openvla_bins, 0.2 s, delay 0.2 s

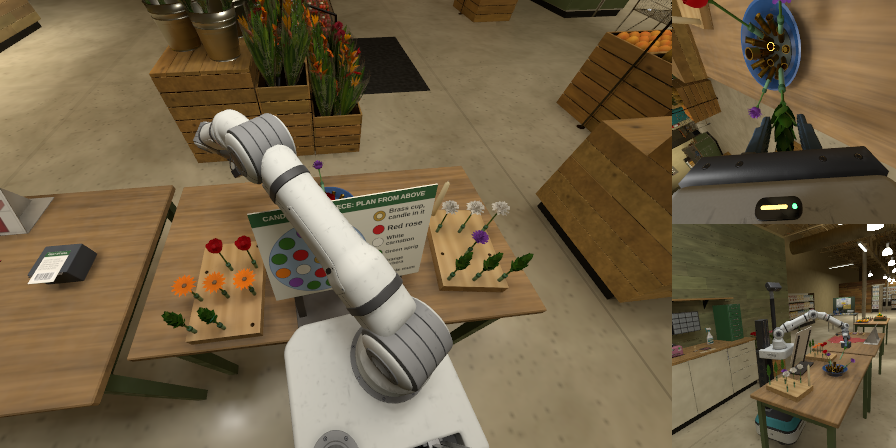R -228 -188 896, 56 24 79, -76 54 38, 37. Base. Head -14 54. Camera 830, 0 -59 -81

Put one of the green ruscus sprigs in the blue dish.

132 131 132 127 128 127 79 128 128 128 128 128
